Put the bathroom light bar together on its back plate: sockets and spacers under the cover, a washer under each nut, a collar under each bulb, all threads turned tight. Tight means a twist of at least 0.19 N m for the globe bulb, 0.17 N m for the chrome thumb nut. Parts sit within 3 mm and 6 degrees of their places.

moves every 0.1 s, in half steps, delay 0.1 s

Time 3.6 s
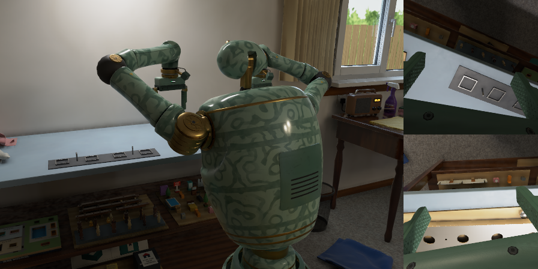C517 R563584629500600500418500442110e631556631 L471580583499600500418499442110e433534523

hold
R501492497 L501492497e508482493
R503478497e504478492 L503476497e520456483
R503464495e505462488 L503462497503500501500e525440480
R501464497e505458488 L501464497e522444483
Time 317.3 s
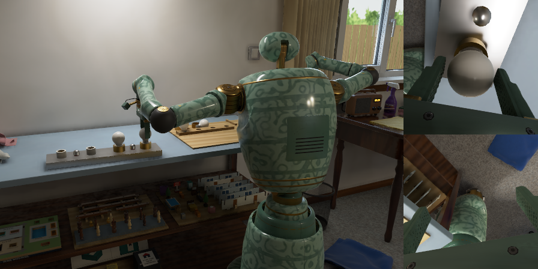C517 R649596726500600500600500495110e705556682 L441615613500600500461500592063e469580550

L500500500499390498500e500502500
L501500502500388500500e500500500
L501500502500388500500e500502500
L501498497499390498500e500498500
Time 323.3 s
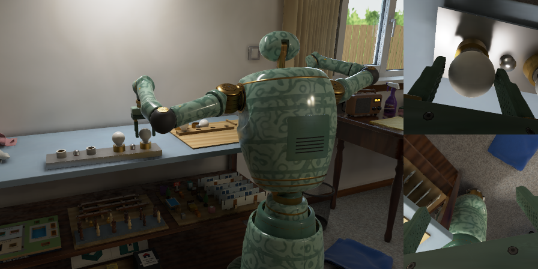C517 R649596726500600500600500495110e705555682 L441616614500600500407500464063e469581550

L500500500500382500500e500498500
L502500499500382500500e500500500
L502498499499382498500e500502500
L499498498499390498460
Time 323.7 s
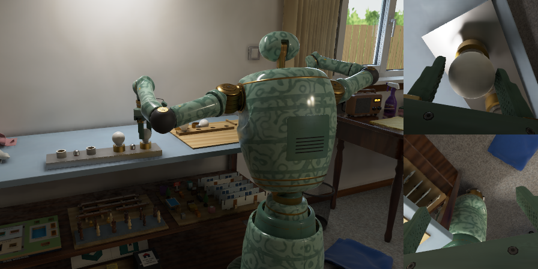C517 R649596726500600500600500495110e705555682 L441616614500600500480500402063e469581550

L499500498500432500460
L500500500500486500460e501504497
L500500500500548500490
L500500500500594500490
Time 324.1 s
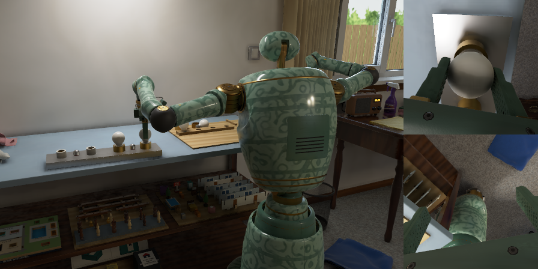C517 R649596726500600500600500495110e705555682 L441616613500600500515500401052e469580549

L500500500503616501490e500538513
L500500500503620501500e500530508
L500500500503620501500e501516504
L501500502501620502500e501508502
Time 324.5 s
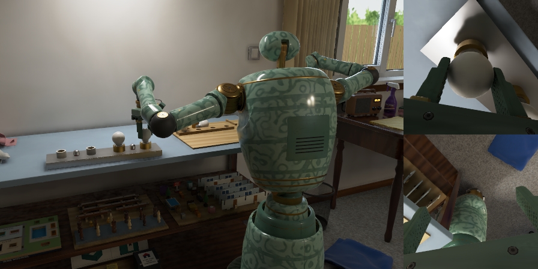C517 R649596726500600500600500495110e705555682 L441616613500600500445500417052e468585551

L501500502502620499500e500502500
L500500500502620499500e500500500
L503500501502620499500e501500497
L503500501502620499500e501500497
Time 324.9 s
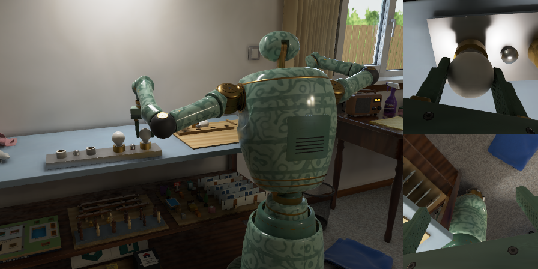C517 R649596726500600500600500495110e705555682 L441616613500600500400500501052e468586552

L502502499502620499500e500500500
L502502499502620499500e501498497
L503502501501620502500e500498500
L502502499501620502500
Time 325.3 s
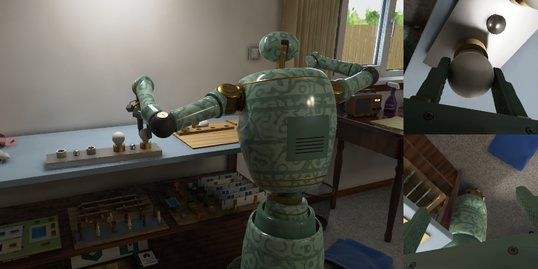C517 R649596726500600500600500495110e705556682 L441616613500600500430500571052e468586551

L502502499502620499500e502506499
L500502500502620499500e501496497
L502502499502620499500e502504499
L503502501502620499500e501506502
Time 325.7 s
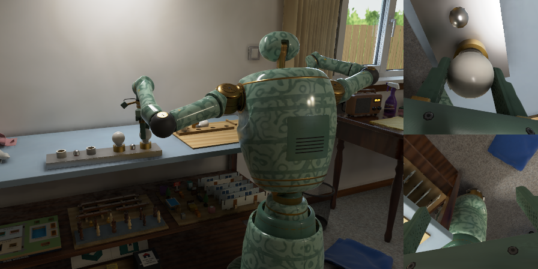C517 R649596726500600500600500495110e705555682 L441616613500600499511501599052e468585551

L503502501502620499500e501500497
L502502499502620499500e502506499
L503502501502618499500e502506499
L502502499502610499500e503504497
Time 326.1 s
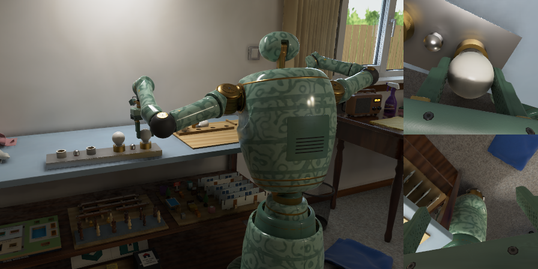C517 R649596726500600500600500495110e705556682 L441616613500600499584501554052e468586552

L502502499502570499500
L502502499501528497500
hold
hold
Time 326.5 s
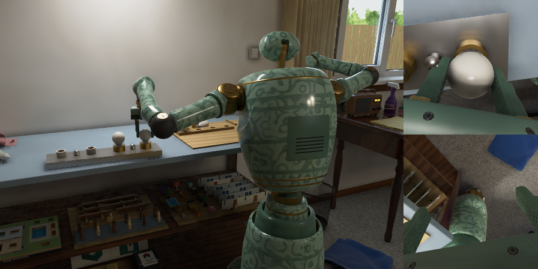C517 R649596726500600500600500495110e705555682 L441617613499600499600501503052e468587552

L500500500500500500500
hold
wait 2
L501500497502498499511
L502500499501488497500
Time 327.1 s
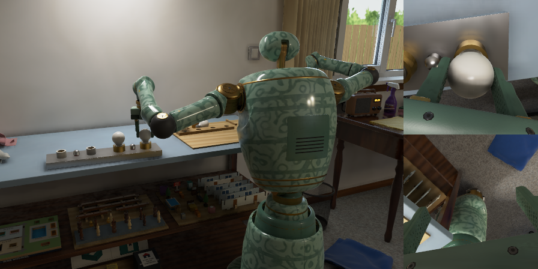C517 R649596726500600500600500495110e705555682 L441617614499600499600501503052e468586552

L502500499501450497500
L502500499500408500500
L502500499500388500500
L500498500500386500500e499484496
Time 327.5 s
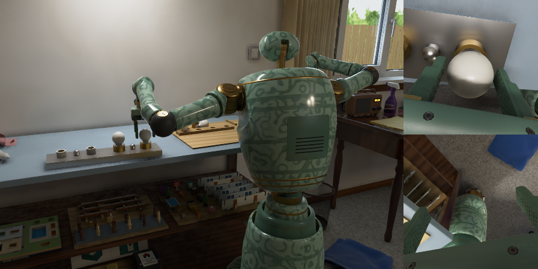C517 R649596726500600500600500495110e705555682 L441617613500600499592500538063e469584551

L500498500499386498500e500498500
L500500500499386498500e498502501
L500500500500384500500e501494497
L500498500500384500500e501494497
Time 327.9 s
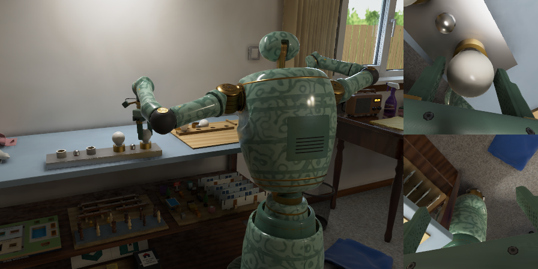C517 R649596726500600500600500495110e705555682 L441617614501600500531500595063e469582550

L501500497499384498500e500500500
L500500500497386499500e499506503
L499500498498386501500e499504503
L500500500500384500500e500502500
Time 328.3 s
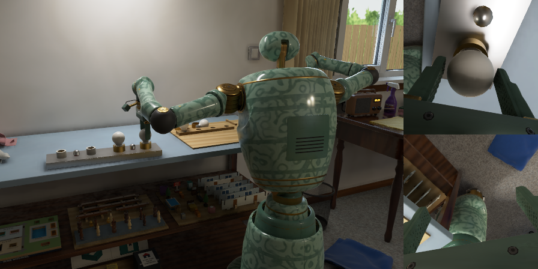C517 R649596726500600500600500495110e705555682 L441617614501600500449500586063e469581550

L502498499499384498500e501498497
L499498498499384498500e499496498
L500500500500386500500e500498500
L500500500500386500500e500504500
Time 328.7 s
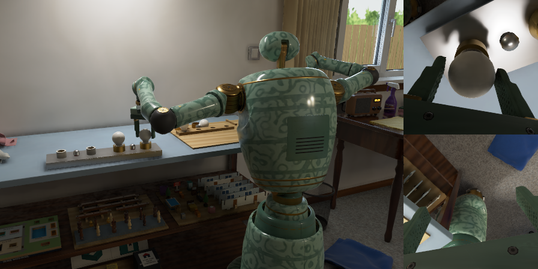C517 R649596726500600500600500495110e705555682 L441617614500600500401500517063e469581550

L499500498499384498500e501506502
L500498500499384498500e500504500
L500498500499384498500e499494498
L502498499500386500500e500494500
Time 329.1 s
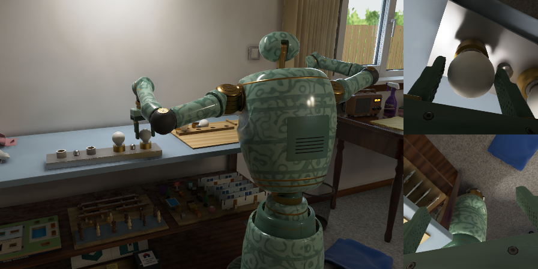C517 R649596726500600500600500495110e705556682 L441617614500600500423500436063e469582550

L501500497498384501500e498498501
L500502500499392498460e501508502
L500500500500434500460
L499498498500486500460
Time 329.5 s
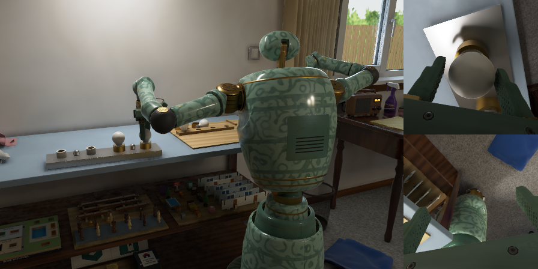C517 R649596726500600500600500495110e705555682 L441617614500600500496500400061e469581550

L500498500500544500490
Re502500499 L500500500500588500490e499530509
L502500499500610500490
L500498500502614499500e500520506
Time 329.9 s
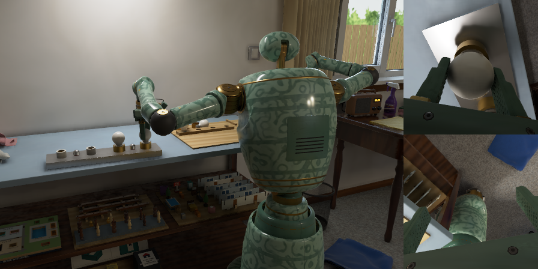C517 R649596726500600500600500495110e705556682 L441617614500600500473500404052e469584551

L500498500503612501500e502506499
L500498500503612501500e501498497
L502500499501612502500e500498500
L500498500501614502500e500500500
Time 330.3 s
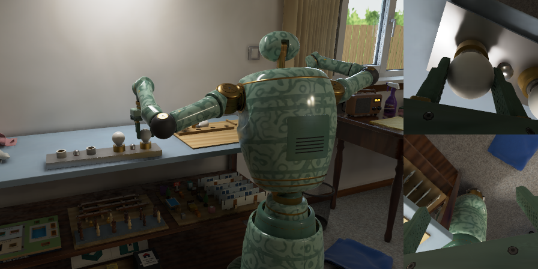C517 R649596726500600500600500495110e705556682 L441617613500600500415500447051e469586551

L500498500502614499500e500502500
L500498500502612499500e500500500
L502498499503612501500e501502502
L502498499501614502500e500502500
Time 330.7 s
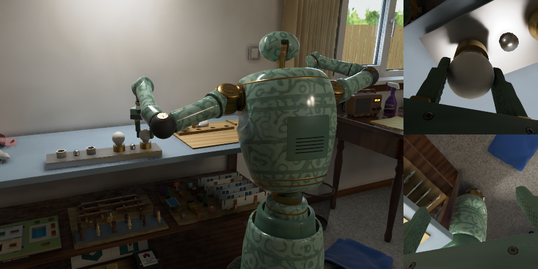C517 R649596726500600500600500495110e705556682 L441617613501600500404501527051e469586551

L500498500503614501500e500500500
L501498502502612499500e500500500
L500498500503612501500e501504502
L502498499503608501500e500500500
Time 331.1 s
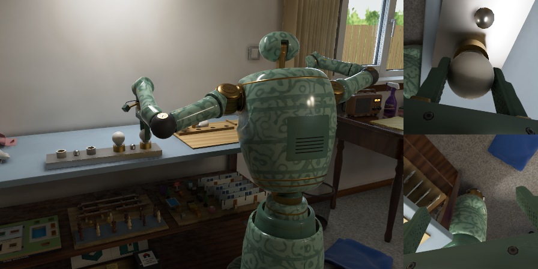C517 R649596727500600500600500495110e705555682 L441617613501600499466501594051e468586552

L503498501501588502500
L503498501501564502500e500498500
L502498499502552499500
L502498499504550499500e502502499
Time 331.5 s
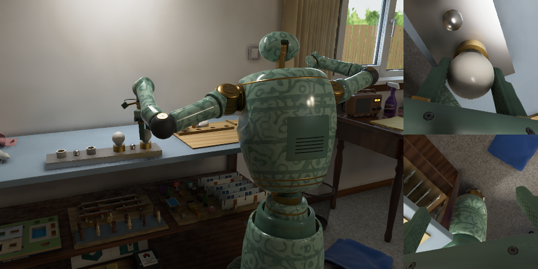C517 R649596726500600500600500495110e705556682 L441617613500600498530501595051e468586552

L503498501502550499500
L503498501502550499500e500498500
L502498499502550499500
L502498499502550499500e500498500
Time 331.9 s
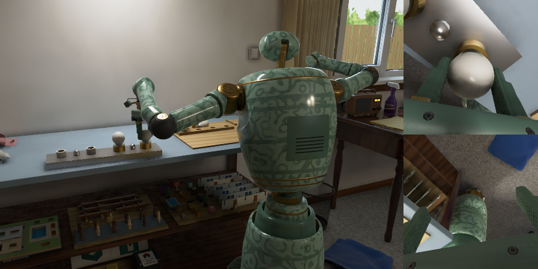C517 R649596726500600500600500495110e705556682 L441617613500600499563501578051e468587552

L502498499501550497500
L503498501501548497500e500500500
L503498501501538497500
L501498497500488500500e500502500
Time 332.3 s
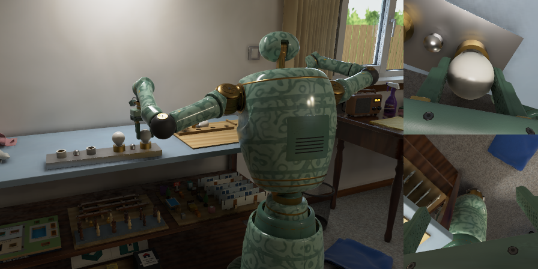C517 R649596726500600500600500495110e705556682 L440617613499600499586501551051e468587552

L501498497500474500500
L500498500
hold
hold
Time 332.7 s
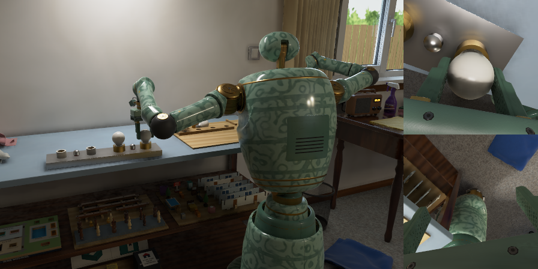C517 R649596726500600500600500495110e705556682 L441617613499600498584501554051e468587552

L500498500500498500514
hold
hold
hold
